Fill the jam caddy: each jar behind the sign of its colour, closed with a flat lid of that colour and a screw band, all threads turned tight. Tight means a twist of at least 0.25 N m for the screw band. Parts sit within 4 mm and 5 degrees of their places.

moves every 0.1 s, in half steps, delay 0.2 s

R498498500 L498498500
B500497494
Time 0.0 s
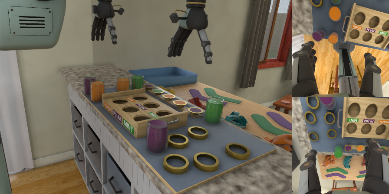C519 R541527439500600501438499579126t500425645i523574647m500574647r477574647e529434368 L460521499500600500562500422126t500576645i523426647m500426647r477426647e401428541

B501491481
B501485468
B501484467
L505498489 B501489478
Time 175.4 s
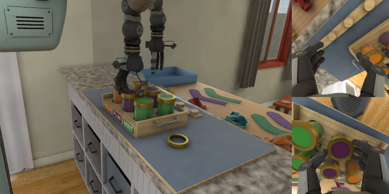C519 R490567460500600500416500554066t500459645i523538646m500542646r477535646e528457410 L517557525501600500478500402086t500553645i523449646m500449647r477449646e449448525

R498520498500558500500
R498518498500588500500i500483498m500479498
R500518498500602500500e510536494
R500516498500606500500e507532495
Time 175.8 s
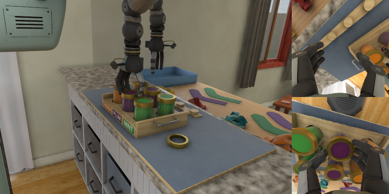C519 R490568460499600500437499577065t500459644i523537646m500542646r477533646e529461408 L517557525501600500478500402086t500553645i523449646m500449647r477449646e449448525

R500516498498604500500e504534499
R500516500498602500500e504534499
R500516500500586500500e502530498
R500516500500566500500
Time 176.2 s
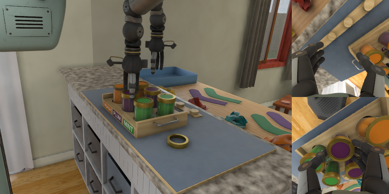C519 R490568460499600500499500600065t500459644i523537646m500541646r477532646e531464407 L517557525501600500478500402086t500553645i523449646m500449647r477449646e449448525

R500516498500544500500
R502514498500528500500
R500512498498516500500
hold
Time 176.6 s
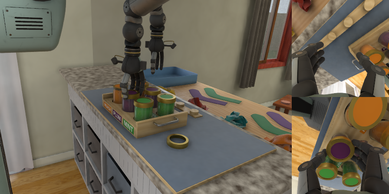C519 R490569460499600501549500587065t500459644i523537646m500541646r477532646e532468405 L517557525501600500478500402086t500553645i523449646m500449647r477449646e449448525

hold
R501506496t500525495i500488498m500485498r500491498
R503502497500504500500t500509499i500496500m500495500r500497500
R503500497t500499500i500500501m500500501r500501500
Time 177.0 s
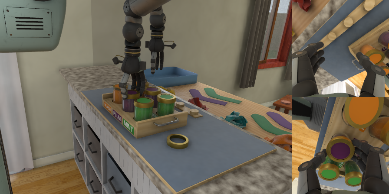C519 R490569460499600501552500586065t500459644i523537646m500541646r477532646e532468406 L517557525501600500478500402086t500553645i523449646m500449647r477449646e449448525

R501500496i500501500m500501500
R501498496r500501500
R499494496t500499500m500501500r500501500
R498486498t500498500i500502500m500502500r500503500
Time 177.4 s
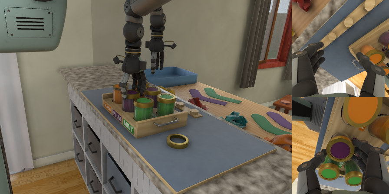C519 R491569460499600501553500585069t500456644i523539646m500543647r477533646e532468405 L517557525501600500478500402086t500553645i523449646m500449647r477449646e448448525

R498476498t500494500i500508500m500506500r500509500
R501460496500498500500t500491500i500512500m500509500r500515500e497464495
R504448491500494500500r500514500e494438490
R515442479500478500500t500496500i500505500m500504500r500509500e501434469
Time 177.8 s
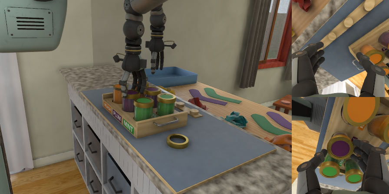C519 R491565459499600501553500585076t500453644i523544646m500547647r477539646e532464404 L517557525501600500478500402086t500553645i523449646m500449647r477449646e448448525

R526444465500458500500m500500499e507446450
R539460453500432500500m500499500
R547478445500412500500m500499500
R548496441500406500500
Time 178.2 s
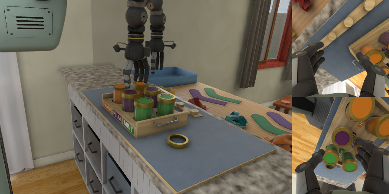C519 R495553454499600501532499595086t500448645i523551646m500552646r477550646e533452394 L517557525501600500478500402086t500553645i523449646m500449647r477449646e448448525

R550506439498404500500e513490431
R548508439498402500500e508490436
R548508441500402500500e504494435
R547508443500404500500e507510430
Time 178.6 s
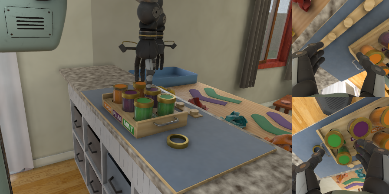C519 R507553441499600500462500593086t500448645i523551646m500551647r477550646e536449379 L517557525501600500478500402086t500553645i523449646m500449647r477449646e448448525

R548510441500402500500e505514431
R550510439500402500500e500508434
R549512443500404500500e497504440
R544526448500402500500e499512451
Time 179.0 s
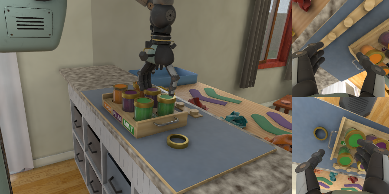C519 R516555430499600500414499552086t500448645i523551646m500551647r477550646e536450367 L517557525501600500478500402086t500553645i523449646m500449647r477449646e448448525

R537540453500404498500e501526459
R529554461500420498500e505544466
R523564468500440500500e508560473
R520568476500466500500e508564481
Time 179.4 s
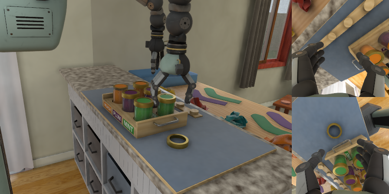C519 R527561419500600500401500483086t500448645i523551646m500551647r477550646e536453354 L517557525501600500478500402086t500553645i523449646m500449647r477449646e448448525

R514570483e507566487
R506566491
R498556498
R496538501500500498500
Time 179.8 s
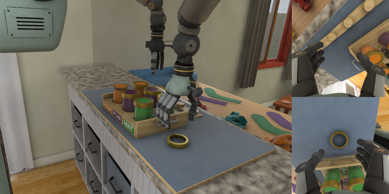C519 R532578413499600500410499456086t500448645i523551646m500551647r477550646e538469349 L517557525501600500478500402086t500553645i523449646m500449647r477449646e448448525

R496522501
R498508500
R498502500
hold
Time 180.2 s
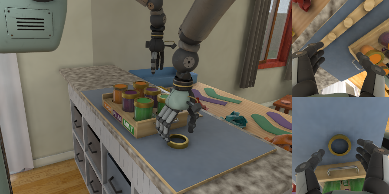C519 R532585413500600500410500456086t500448645i523551646m500551647r477550646e538473351 L517557525501600500478500402086t500553645i523449646m500449647r477449646e448448525

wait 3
R496498501
R495496503
hold
hold
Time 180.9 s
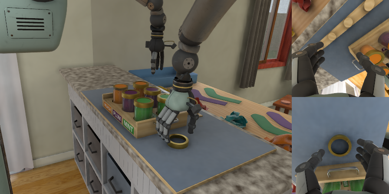C519 R532586413500600500410500456086t500448645i523551646m500551647r477550646e538473351 L517557525501600500478500402086t500553645i523449646m500449647r477449646e448448525

hold
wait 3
R500516498t500503500i500496500m500496500r500496500
R503532497t500507500i500493500m500493500r500492500
R502530498t500510500i500490500m500490500r500489500e500530498
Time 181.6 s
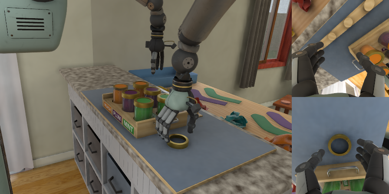C519 R532587413500600500410500456085t500448645i523550646m500551647r477550646e538474351 L517557525501600500478500402086t500553645i523449646m500449647r477449646e448448525

R498516500t500510500i500489500m500489500r500489500e499528494
Ri500488500m500488500r500489500
Rt500494500i500488500m500501500r500490500
Rt500502500i500499500m500497500r500499500
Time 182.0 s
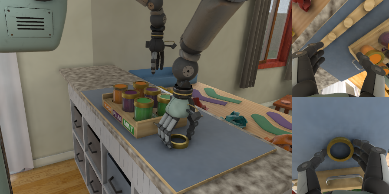C519 R532591413500600500410500456068t500456645i523540646m500542647r477539646e538478351 L517557525501600500478500402086t500553645i523449646m500449647r477449646e448448525

Rt500512500i500500499m500494500r500499500
Rt500521498i500498499m500490499r500497499
Rt500518498i500496499r500495499
Rt500520497i500489499m500484498r500489499
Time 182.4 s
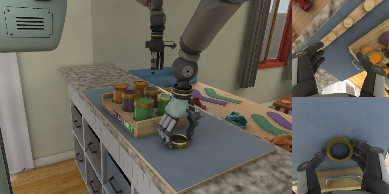C519 R532591413500600500410500456067t500457645i523536646m500541647r477535646e538478351 L517557525501600500478500402086t500553645i523449646m500449647r477449646e448448525

Rm500483498r500488498
R498488500
R498474500t500520497
R498452502
R496434501
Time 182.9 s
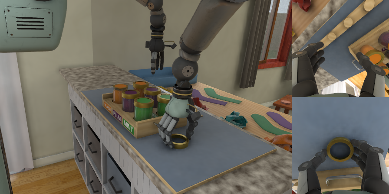C519 R532591412500600500410500456066t500457645i523535646m500541647r477534646e538478351 L517557525501600500478500402086t500553645i523449646m500449647r477449646e448448525

R492420508
R484414517500496500500e499450506
R473416531500480500500e501442531
R461424545500458500500e503448544
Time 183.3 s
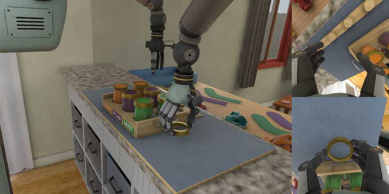C519 R532575414500600500410500456066t500457645i523535646m500541647r477534646e537469348 L517557525501600500478500402086t500553645i523449646m500449647r477449646e448448525

R455436554498434500500e505456561
R450450559498418500500e505466571
R446466568500410502500e502468582
R441482571500410502500
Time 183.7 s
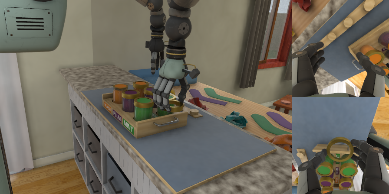C519 R524560424501600500433501426066t500457645i523535646m500541647r477534646e538458360 L517557525501600500478500402086t500553645i523449646m500449647r477449646e449448525

R441486573500408500500
R439490573500410500500
R439494573502410500500
R439496573502410500500e475484595
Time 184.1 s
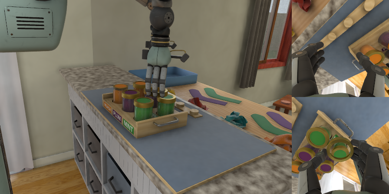C519 R511556439500600500496500400066t500457645i523535646m500541647r477534646e537454380 L517557525501600500478500402086t500553645i523449646m500449647r477449646e449448525

R441498573502408500500
R441498573500408500500
R439498573500408500500
R441500573502410500500
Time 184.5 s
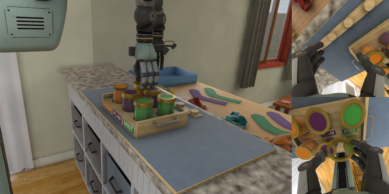C519 R498555456500600500560501420066t500457645i523535646m500541647r477534646e530451400 L517557525501600500478500402086t500553645i523449646m500449647r477449646e448448525

R441502573502410500500
R441506571500408500500e443490582
R450518559500410500500e446494570
R464530543502412500500
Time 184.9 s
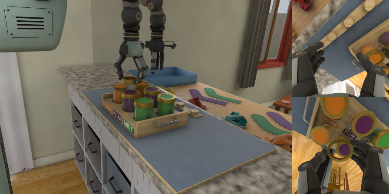C519 R485556472500600500597500476066t500457645i523535646m500541647r477534646e519449419 L517557525501600500478500402086t500553645i523449646m500449647r477449646e448448525

R478528526502426500500
R489520512502444500500
R496510501502470500500
hold
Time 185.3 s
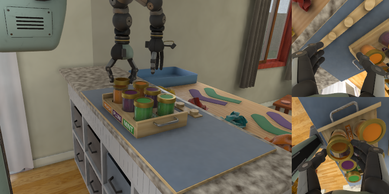C519 R478561481500600500594500535066t500457645i523535646m500541647r477534646e512449427 L517557526501600500478500402086t500553645i523449646m500449647r477449646e448448525

hold
R498498498500500500500
hold
hold
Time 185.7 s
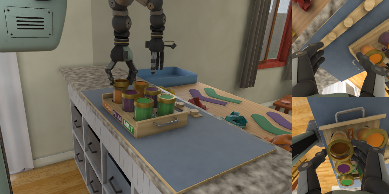C519 R478562481500600501590500543066t500457645i523535646m500541647r477534646e512449428 L517557525501600500478500402086t500553645i523449646m500449647r477449646e448448525

hold
hold
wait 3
R499500494
hold
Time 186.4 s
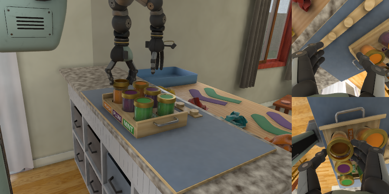C519 R478562481500600501590500543066t500457645i523535646m500541647r477534646e512449428 L517557525501600500478500402086t500553645i523449646m500449647r477449646e448448525

hold
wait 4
R498500498
R497504497
R494508499498500500500
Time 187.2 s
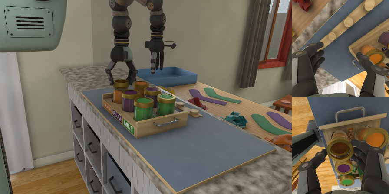C519 R478563481500600501590500543066t500457645i523535646m500541647r477534646e512450427 L517557525501600500478500402086t500553645i523449646m500449647r477449646e448448525

R496510499
R498510498
R499510496
R499510496
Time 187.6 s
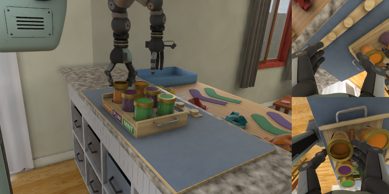C519 R477565481500600500590501543066t500457645i523535646m500541647r477534646e511451429 L517557525501600500478500402086t500553645i523449646m500449647r477449646e448448525

R500510498
R500508498502514498500
R499506496502556498500
R499506496500594500500
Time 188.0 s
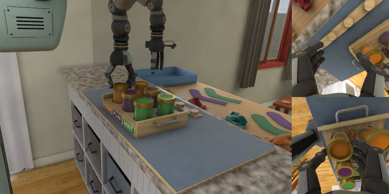C519 R477567481500600500591500542066t500457645i523535646m500540647r477534646e511452429 L517557525501600500478500402086t500553645i523449646m500449647r477449646e448448525

R498506498500608502500
R498506498500612500500
R498506498500612500500
R498506498500612500500r500491499
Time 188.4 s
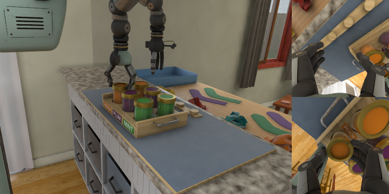C519 R477567481500600500597500476066t500457645i523535646m500540647r477534646e514457428 L517557525501600500478500402086t500553645i523449646m500449647r477449646e449448525

R498506498500614500500
R498506498500614500500e502514500
R498506498500612500500e497506503
R498506498500612498500e500508502
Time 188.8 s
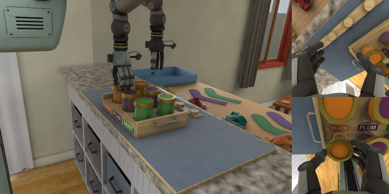C519 R477567481499600500538500407066t500457645i523535646m500540647r477534646e517465427 L517557525501600500478500402086t500553645i523449646m500449647r477449646e449448525

R498506498500614500500e502506498
R498506498500614500500e502504498
R498506498500612500500e500508502
R498506498500612500500e500512502
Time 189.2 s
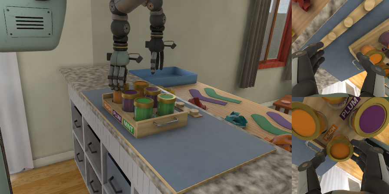C519 R477567481499600500457500410066t500457645i523535646m500540647r477534646e517465427 L517557525501600500478500402086t500553645i523449646m500449647r477449646e449448525

R500506498500612498500e500506502
R500506498500612498500e500510502
R500506498502614500500e498500502
R501506496502616500500
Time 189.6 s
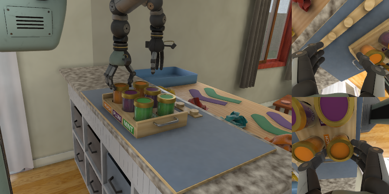C519 R477567481500600500408500460066t500457645i523535646m500540647r477534646e517465427 L517557525501600500478500402086t500553645i523449646m500449647r477449646e449448525

R501506496500612500500e500504500
R501506496500614500500e495504505
R499506496500612498500e497502503
R499506496500612498500e500508502
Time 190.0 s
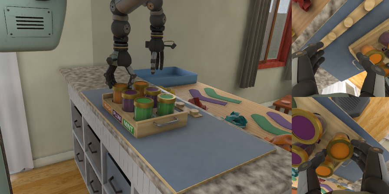C519 R477567481499600501414499551066t500457645i523535646m500540647r477534646e517465427 L517557525501600500478500402086t500553645i523449646m500449647r477449646e449448525

R499506496500612500500e495500505
R501506496500612500500e497504503
R499506496500612500500
R499506496500600500500e505518497
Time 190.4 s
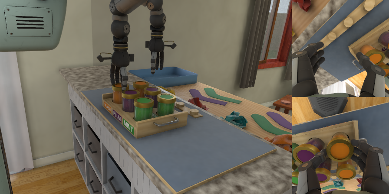C519 R477568481500600501470499595066t500457645i523535646m500540647r477534646e517465427 L517557525501600500478500402086t500553645i523449646m500449647r477449646e449448525

R499506496500558500500
hold
hold
hold
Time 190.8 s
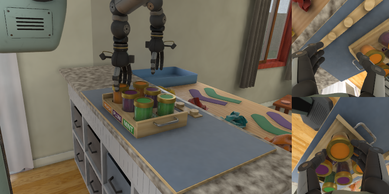C519 R477568481500600501526499597066t500457645i523535646m500540647r477534646e518467427 L517557525501600500478500402086t500553645i523449646m500449647r477449646e448448525

R498502498t500514498i500494499m500490499r500494499
R498500498t500503500i500499500m500498500r500499500
Rt500499500i500501500m500501500r500501500
R499498496
R499492496i500501500m500501500r500501500
R498484498500496500500t500499500i500501500m500501500r500501500
R498486498500464500500t500497500i500504500m500504500r500504500
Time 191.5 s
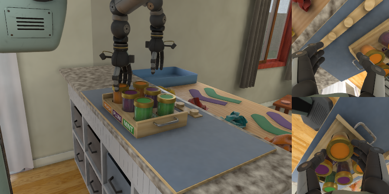C519 R477567481500600501526499597070t500455645i523537646m500542647r477535646e518467427 L517557525501600500478500402086t500553645i523449646m500449647r477449646e448448525

R498494498500430500500t500492500i500510500m500507500r500510500e496476501
R498498498500416500500t500494500i500510500m500505500r500511500
R498498498500414500500t500498500m500502500
R500498498500414500500t500501500r500504500e491476504
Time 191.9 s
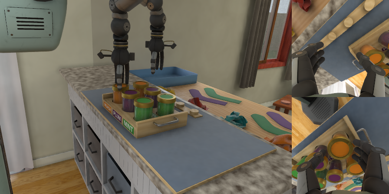C519 R477566481500600501483499599080t500450645i523545647m500547647r477543646e517462427 L517557525501600500478500402086t500553645i523449646m500449647r477449646e448448525

R501500496500414500500
R499498496500412500500
R499498496500416500500e489476504
R498498498500448500500
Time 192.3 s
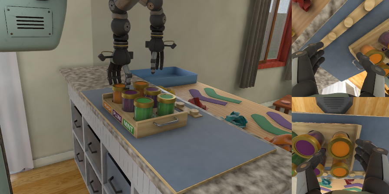C519 R477566481500600501433499574080t500450645i523547646m500548647r477547646e515458427 L517557525501600500478500402086t500553645i523449646m500449647r477449646e448448525

hold
hold
hold
R500506498t500505500i500496500m500497500r500496500
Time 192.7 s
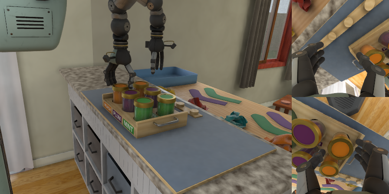C519 R477566481500600501413499549080t500450645i523547646m500548647r477547646e514455428 L517557525501600500478500402086t500553645i523449646m500449647r477449646e448448525

R500512498t500508500i500493500m500493500r500493500
Rt500511500i500490500m500490500r500490500
R499502496t500510500i500489500m500489500r500489500
Rt500499500i500489500m500501500r500489500
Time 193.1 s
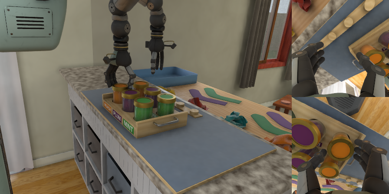C519 R477567481500600501413499550070t500456645i523541646m500543647r477541646e514456428 L517557525501600500478500402086t500553645i523449646m500449647r477449646e448448525

Rt500510499i500497500m500494500r500497500
Rt500523496i500493499m500488499r500494499
R500502498500502500500t500533492i500489498m500482498r500490498
R498510498500512500500i500487498r500488498
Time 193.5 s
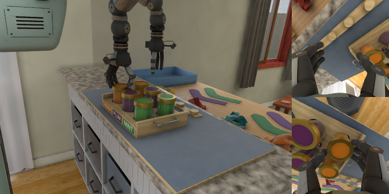C519 R477567481500600501413500550068t500458645i523537647m500543647r477536647e514456428 L517557525501600500478500402086t500553645i523449646m500449647r477449646e448448525

R496520499500526500500t500532491i500484497m500478497r500485497
R496520501500558500500t500532492
R496518501500588500500m500480498e508540502
R496516501500602500500e508538500
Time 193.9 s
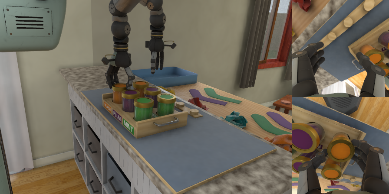C519 R477568481500600501422499562066t500459644i523536646m500542646r477535646e514457428 L517557525501600500478500402086t500553645i523449646m500449647r477449646e449448525

R498516502500604500500e506540501
R498516502500606500500e506544501
R498516502500602500500e506542499
R498516502500586500500e504538499
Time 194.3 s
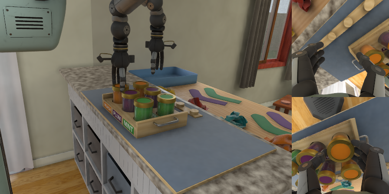C519 R477568481500600501484499599066t500459644i523535646m500542646r477535646e516464428 L517557525501600500478500402086t500553645i523449646m500449647r477449646e449448525

R500516500498568500500e504528501
R503516497498546500500
R503514497498530500500
hold
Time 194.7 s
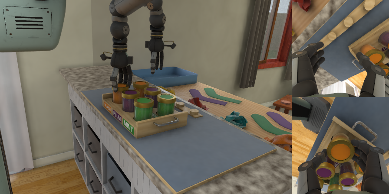C519 R477569482500600501542499591066t500459644i523535645m500542646r477535646e518469427 L517557525501600500478500402086t500553645i523449646m500449647r477449646e449448525

hold
R503514497498504500500
hold
R503512497t500525495i500490499m500485499r500489499
R503508495t500509499i500496500m500495500r500496500
R506502493t500499500i500500501m500501500r500501500
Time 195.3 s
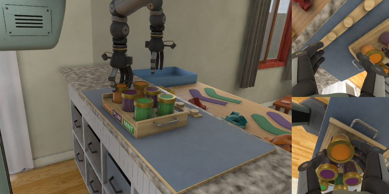C519 R476569482500600501547499588066t500459644i523535645m500542646r477535646e518470427 L517557525501600500478500402086t500553645i523449646m500449647r477449646e449448525

R504500493i500501500
R501500494
R501496496500502500500t500499500i500500499m500501500r500501500
R499492496t500498500i500502500m500503500r500503500
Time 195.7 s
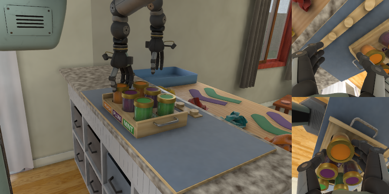C519 R477569481500600500548500588070t500456644i523537646m500544646r477537646e518470427 L517557526501600500478500402086t500553645i523449646m500449647r477449646e449448525

R499482496t500494500i500509500m500507500r500510500e501476496
R501468496t500490500i500515500m500509500r500512500e497456497
R505448487500498500500t500492500i500514500r500511500e503450486
R510434474t500496500i500507500m500503500e515448470
